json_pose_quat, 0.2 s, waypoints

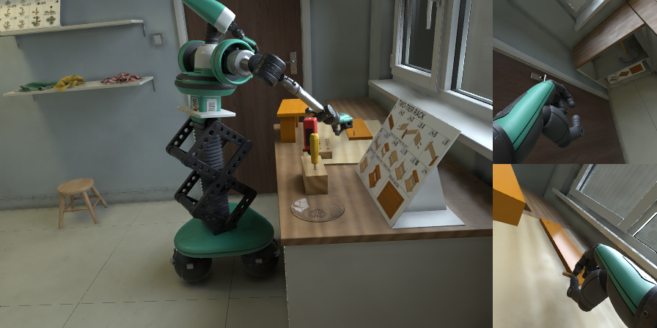R 445 -453 785, 38 18 -91, 90 15 40, 0, tips 18 36 106, 19 54 108, 6 44 68, -10 42 60, -22 40 54. L 467 342 1093, 3 18 -98, -97 25 2, 7, tips 17 -31 106, 18 -63 108, 7 -43 74, -10 -40 66, -21 -39 59. Base. Camera -723 -1641 1291, 45 82 -36, 86 -51 -9
{"right": {"position": [0.445, -0.453, 0.785], "rotation": [0.091, 0.624, 0.752, 0.193], "gripper": 0.000, "thumb": [0.018, 0.036, 0.106], "index": [0.019, 0.054, 0.108], "middle": [0.006, 0.044, 0.068], "ring": [-0.010, 0.042, 0.060], "little": [-0.022, 0.040, 0.054]}, "left": {"position": [0.467, 0.342, 1.093], "rotation": [0.066, -0.608, 0.789, 0.062], "gripper": 0.007, "thumb": [0.017, -0.031, 0.106], "index": [0.018, -0.063, 0.108], "middle": [0.007, -0.043, 0.074], "ring": [-0.010, -0.040, 0.066], "little": [-0.021, -0.039, 0.059]}, "base": [0.000, 0.000, 0.000]}

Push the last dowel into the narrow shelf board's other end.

{"right": {"position": [0.454, -0.447, 0.789], "rotation": [0.139, 0.567, 0.790, 0.188], "thumb": [0.018, 0.038, 0.105], "index": [0.019, 0.052, 0.107], "middle": [0.006, 0.044, 0.067], "little": [-0.021, 0.041, 0.054]}, "left": {"index": [0.017, -0.063, 0.108]}}
